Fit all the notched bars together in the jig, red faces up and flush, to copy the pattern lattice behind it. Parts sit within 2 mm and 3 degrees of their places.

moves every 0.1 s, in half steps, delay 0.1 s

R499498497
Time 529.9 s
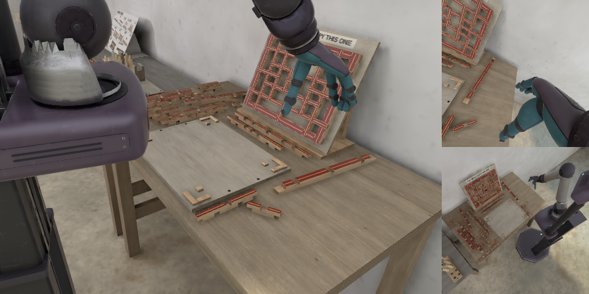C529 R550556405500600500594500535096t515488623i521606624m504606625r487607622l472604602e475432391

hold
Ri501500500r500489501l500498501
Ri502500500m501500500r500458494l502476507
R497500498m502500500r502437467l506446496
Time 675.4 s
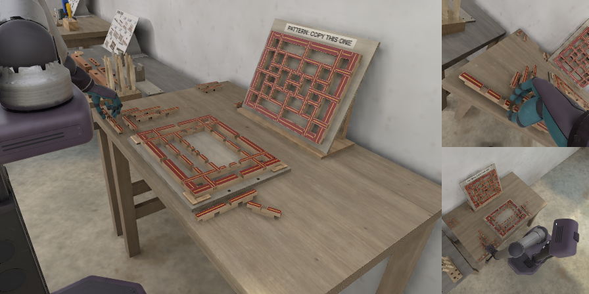C529 R402627535503600502582496557022t515528625i524565625m506565625r490541566l479540559e371494486

R501512498e493516505
Rt500506500i500495500m500495500e496508502
hold
Rt500506500i500494500m500495500
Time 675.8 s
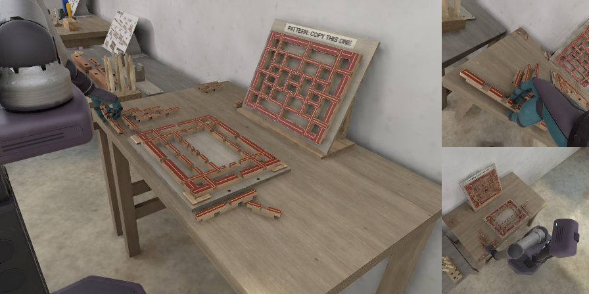C529 R401628535503600502582496557018t515529625i524562626m506563626r490541566l479540559e370495486

Rt500508499i500494500m500494500
Rt501509499i500494500m500495500
Rt501509499m500494500
Rt501507498m500498499
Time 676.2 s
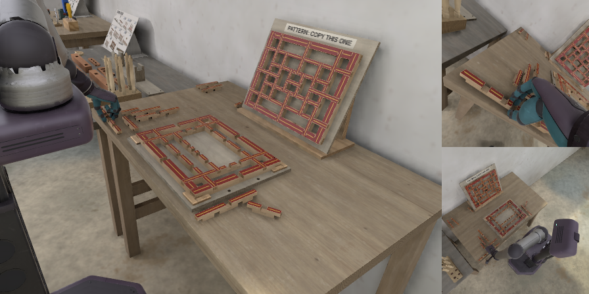C529 R401628535503600502582497557011t514531626i524557626m506557626r490541566l479540559e370495486

R504508498t501512496i499496498m500497498r500500499l500500499
Rt502517494i498494497m499495496r500500497l500500497
Rt502518494
R504502498t502518495i499494498r500500497l501500498
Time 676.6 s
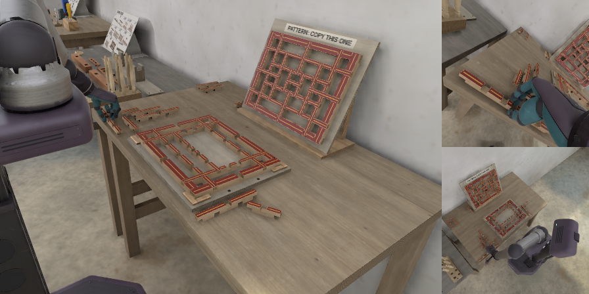C529 R401628535503600502582497557009t514532625i523556625m506556625r490541563l479540557e370495486

R505478499i499493498m500494498r500500497l501501498
R510450494l500500498
R537428480501500498500t502516495m500493497r500500497l500500498
R570422462502500497500e517436462
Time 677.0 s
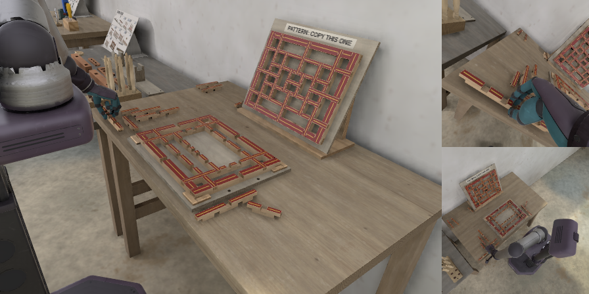C529 R403622535503600502582496557009t514533625i524557626m507557626r490540560l479540554e373490484

R604444444503500495500t502515495m499492496r500501497l500501498e502460469
R621468434504500493500e501484487
R632488426504500493500e534494513
R636496424503502495500r499501499l500501499
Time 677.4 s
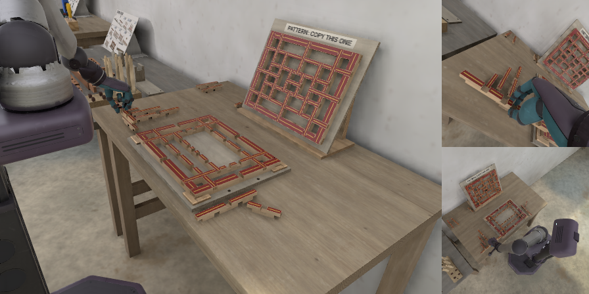C529 R419615527507600504582492557009t514533625i524557626m506557625r490541557l479541552e373484480

R640498421503500495500
R640500421505500496500
R642500422506500494500m500493497r500501499l500500499
R642500422506500494500
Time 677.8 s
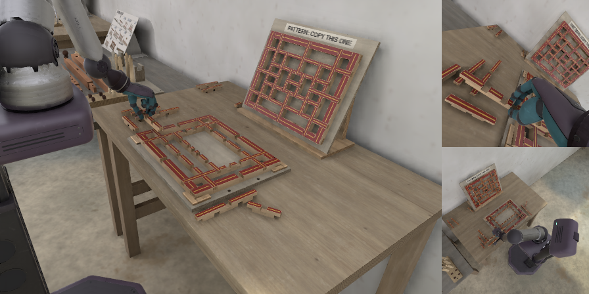C529 R443615514510599506582489556009t514533625i524557626m506557625r490542557l478542551e391483486

R643498421506500494500
R644498419505498496500
R644498419505500496500
R644500419506500494500
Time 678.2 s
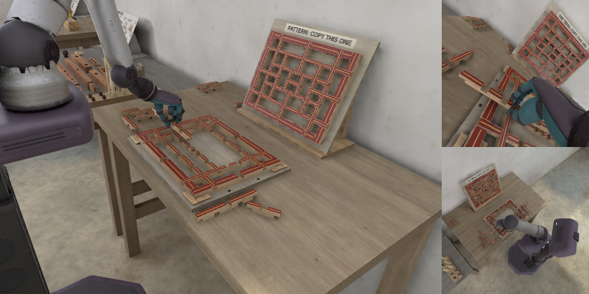C529 R471615500513599509581484556009t515533625i524557626m507557625r490543556l478542551e423484487

R639502423504500493500e628522470
R633506425504500493500e618528467
R611510435503500495500e598530471
R585514449e576530477
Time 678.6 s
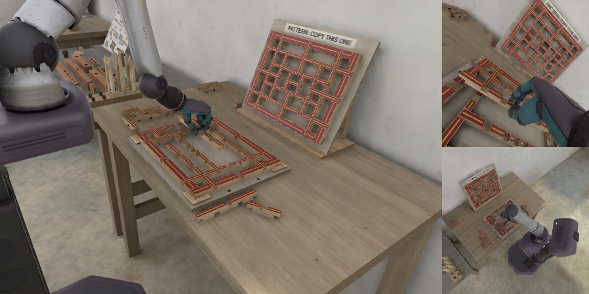C529 R491616489517598511581480555009t515533625i524557626m507557625r490543556l478542551e440487483

R553514468502500497500e548526489
Re525518496
R509504492
hold
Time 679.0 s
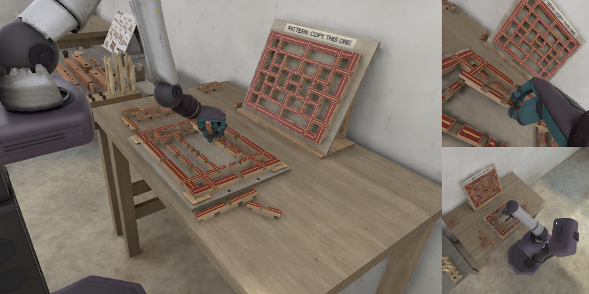C529 R500618484518598512580479555009t515533625i524557626m507557625r490543556l478542551e450491480

R499500497
hold
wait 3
R502508501504498500500
R502516504506498501500
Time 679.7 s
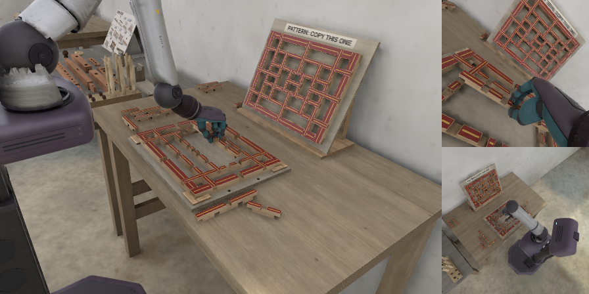C529 R500618484518598512580478555009t515533625i524557626m507557625r490543556l478542551e450491480

R502520504506498501500t501515496i498491497
R502520501
R500516500
R498512496
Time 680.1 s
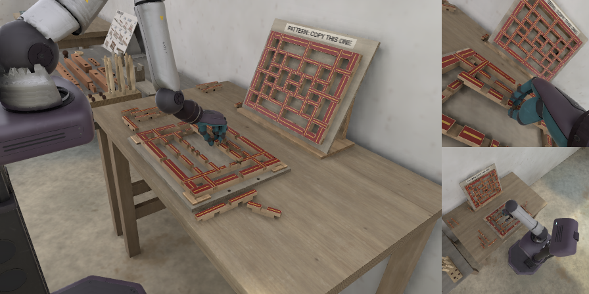C529 R501622485518597515580477555009t514532625i523556626m507557625r490543556l478542551e453495481

R496508495
R496504495
R494502494
R494504494499500502500
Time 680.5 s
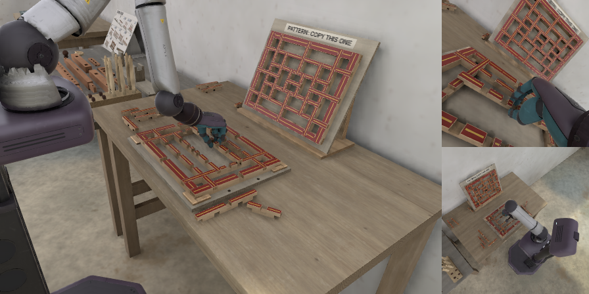C529 R501623484518597515580477555009t514532625i523556626m507557625r490543556l478542551e454496481

R498504496493500512500
R502506501485500522500
R505506503484500523500
R503508502485498519500
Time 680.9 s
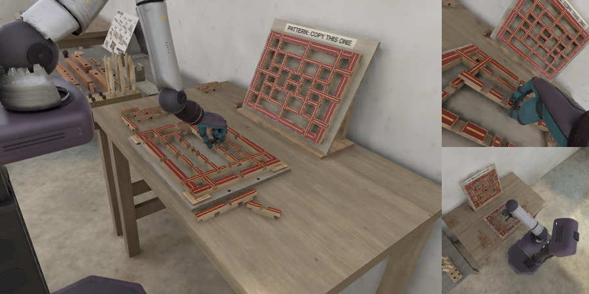C529 R500623484510599510581486556009t514532625i523556626m507557625r490543556l478542551e454494479

R503508499490500513500t503516495i499492497
R503510499
hold
Rt502512497i499495498m499495498
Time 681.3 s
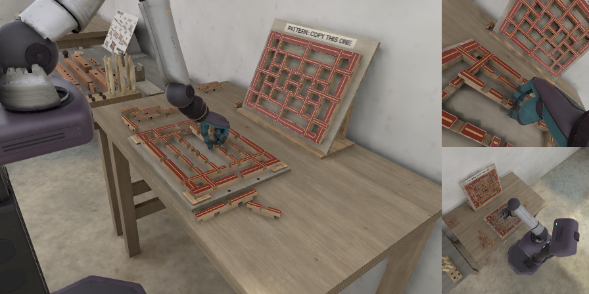C529 R501624484503600505582495557009t514532625i524556626m507556625r490543556l478542551e455491476

Rt501505499i500499499m500499499
Rt500499500i500502500m500502500
Rt500497499i500504500m500504500
Rt500496499i500505500m500505500
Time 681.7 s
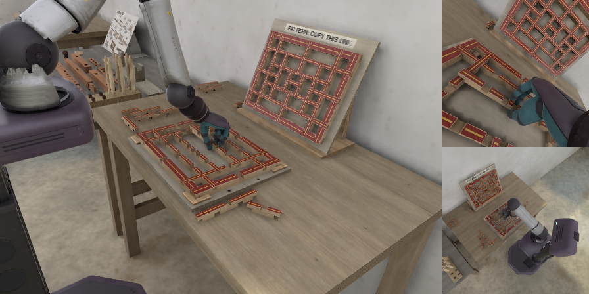C529 R501625485503600504582495557013t514530625i524558625m507558625r490543556l478542551e455492477

Rt501496499i500507500m500506500r500500503l500499504
Ri500505500r500499504l500499503
R498500496r500498507l501498506
Rl501499503
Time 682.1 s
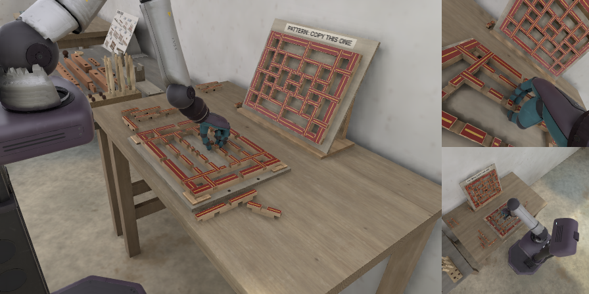C529 R501625485503600505582495557021t515528624i524564625m507564625r490542559l478541554e455492477

Rt501499501r500501503l500500503
Rr500500502l500500502
Rt501500501r500500502
hold
Rr500499501l501500501
Rr500499501
R499486497t500498500i500501500m500501500
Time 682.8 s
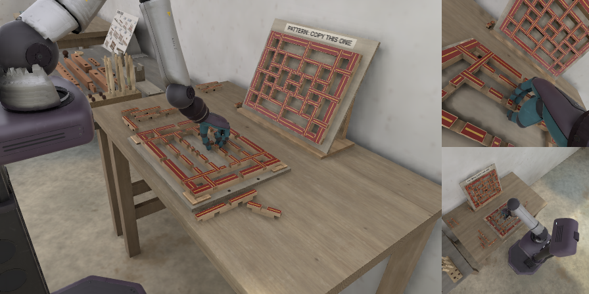C529 R500625484503600504582495557021t515528625i524565625m507564625r490540566l479539559e455492477

R499458497
R503442479501512498500t500499500
R508442447501534498500t500501500e462452485
R509458415500554500500e463470500
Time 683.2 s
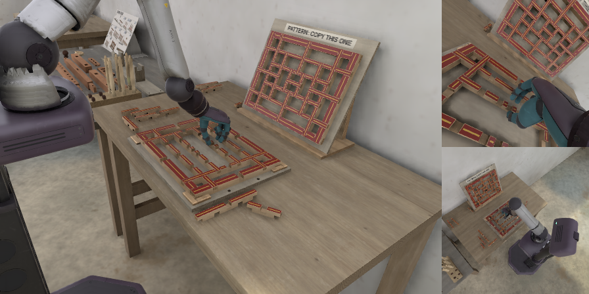C529 R501619483504600505584494554023t515527625i524565625m507565625r490540566l479539559e453487474

R512476399500568500500e468488512
R515488391498574499500t500501500e477500519
R515496386497576501500e484512523
R516498384497578501500
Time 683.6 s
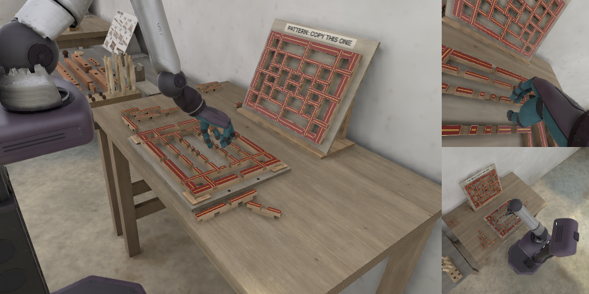C529 R503615464505600502599495513022t515528625i524566625m507565625r490540566l479539559e447484475

R516500384497578501500
R516500384498578499500
R514500383498578499500
R516500384500576500500
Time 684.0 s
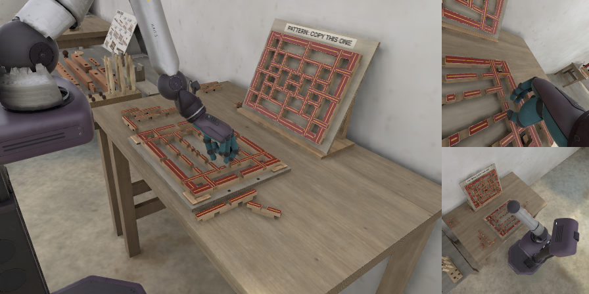C529 R506615445505600499595495468022t515528625i524566625m507565625r490540566l479539559e447487479

R516500384499576502500
R516504389499576502500
R515508393499574502500
R513514406497562501500
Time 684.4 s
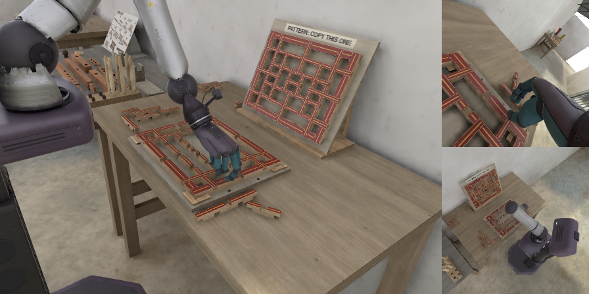C529 R509615426503600498572496431022t515528625i524566625m507565625r490540566l479539559e450494483

R510518423497542501500
R506518446498524499500
R504514470
R501508487500504500500
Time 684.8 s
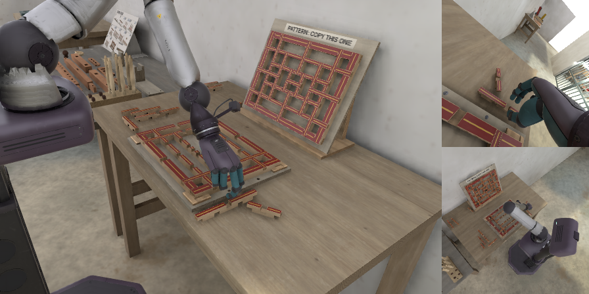C529 R510618416503600496557495418022t515528625i524566625m507565625r490540566l479539559e455501484

hold
hold
hold
R499520497
R501538498
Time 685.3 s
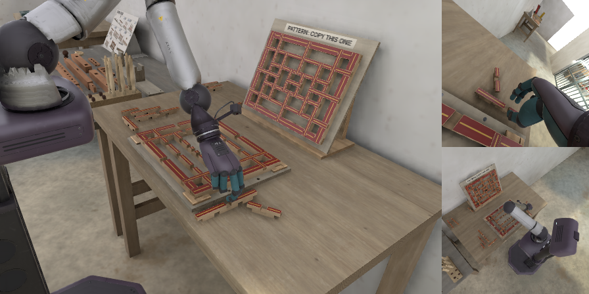C529 R510619415503600496557495418022t515528625i524566625m507565625r490540566l479539559e455503484

R499550497502500501500
R501546498
R499536497
R499526497
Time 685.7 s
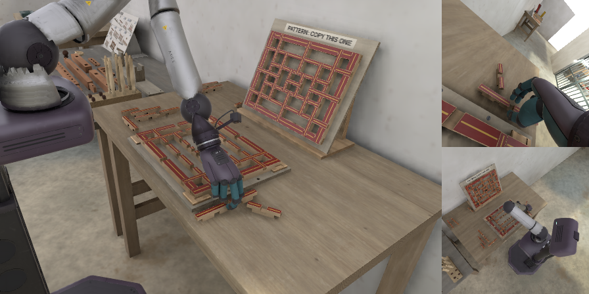C529 R510627415502600497557496418022t515528625i524566625m507565625r490540566l479539559e460508483

R499514497
Rt500505500i500495500m500496500
hold
Rt500506500i500495500m500496500
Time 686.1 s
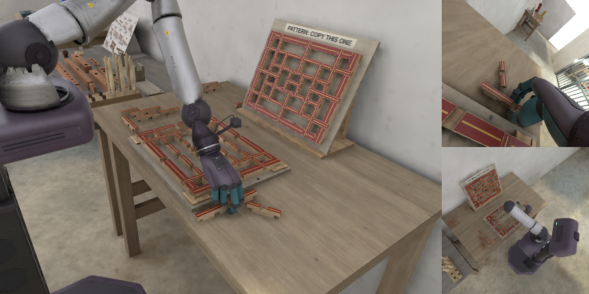C529 R510628415502600497557496418021t515528625i524564625m507564625r490540566l479539559e461509483

Rt500507499i500495500m500495500
Rt500508499i500495500
Rt500508499i500494500m500495500
Rt500506499i500494500m500495500
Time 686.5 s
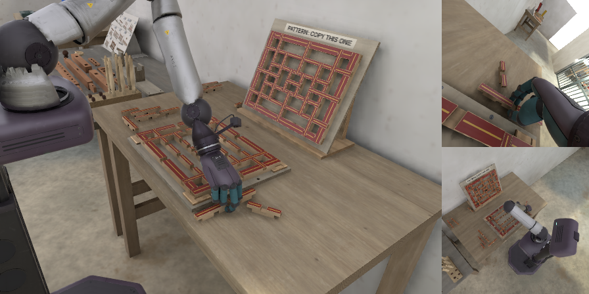C529 R510628416502600498557497418012t515530625i524557626m507558625r490540566l479539559e461508482

Ri499498499m500499499
Rt501511497i498497498m499498498r500500499l500500499
Rt502517495i498496497m499497497r500500497l500500497
R498504496t502518495i499494498m499496498
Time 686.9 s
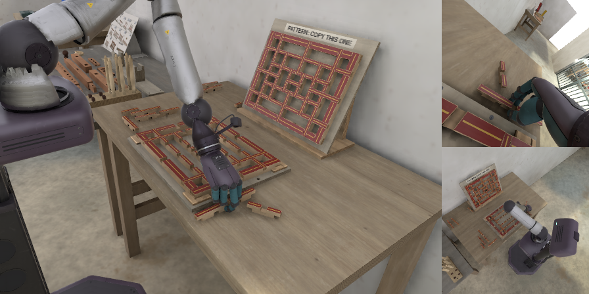C529 R510628416502600498557497418010t515530625i523556625m506556625r490540565l479539559e461508482

R498484496r500500497l501500497
R497458501r500500497
R496432528502500501500i498492497m500494498r500500497l501501498
R490422561505500503500t501514496r500500497l500500498
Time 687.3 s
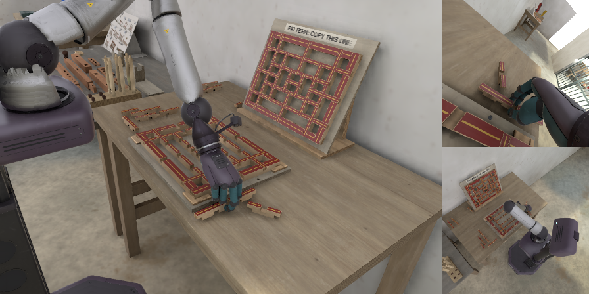C529 R510625416502600497557497418009t515533625i524557626m506558625r490540561l479540555e457504483

R486440600509500505500
R483466626511500509500r500501497l500500498
R481488641511500509500
R479498645513500510500
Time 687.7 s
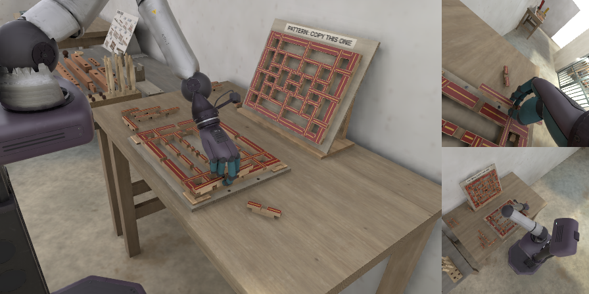C529 R508616433499600502557503418009t514533625i524556626m506557625r490540558l479540553e440501492

R479504640511500509500r500501499l500501499
R482508628511502509500
R486514600509502508500
R490516570r499501499l500501499
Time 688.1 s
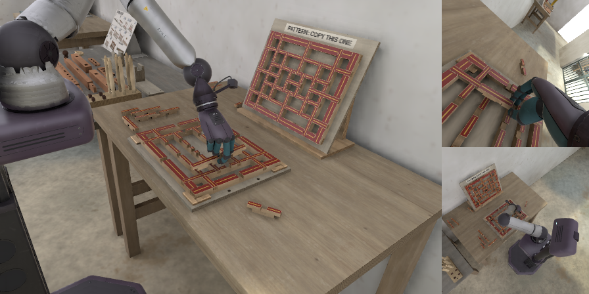C529 R505616456494599508556510418009t514533625i524556626m506557625r490541557l478541551e428504498

R494514538505500503500
hold
hold
hold
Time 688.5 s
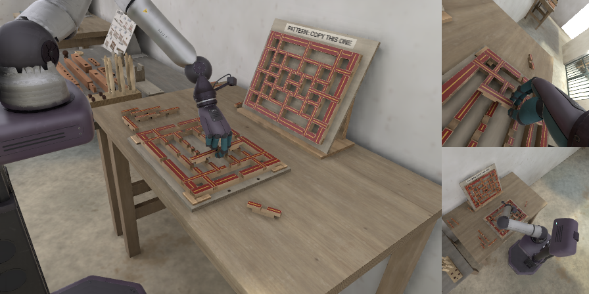C529 R504619463492599511556513418009t514533625i524556626m506557625r490542556l478542551e426505499

R501500498
hold
hold
R499500497
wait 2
R501506494501504503500
R504512493500506504500
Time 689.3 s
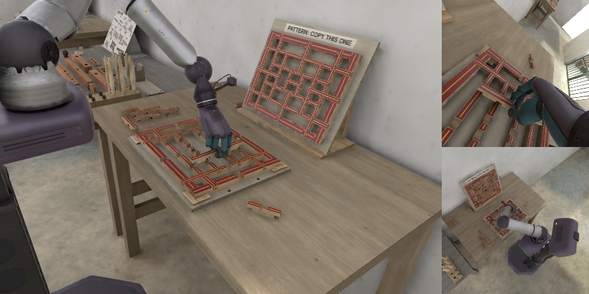C529 R504619464492599511556514418009t514533625i524556626m506557625r490542556l478542551e427505499

R504518493500506504500
R503518495
R500516496
R500512496
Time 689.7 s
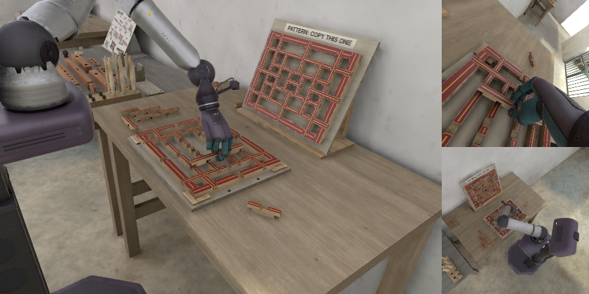C529 R504622463490599511553515417009t514533625i524556626m506557625r490542556l478542551e429508499

R501508494
hold
R504502493
R502502492498500499500
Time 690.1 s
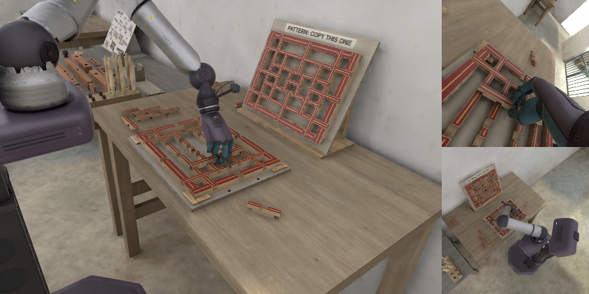C529 R505623463490599511553515417009t514533625i524556626m506557625r490542556l478542551e430509499

R500502496488500493500
R497502501478500485500
R495506504477500484500
R495508504481500485500
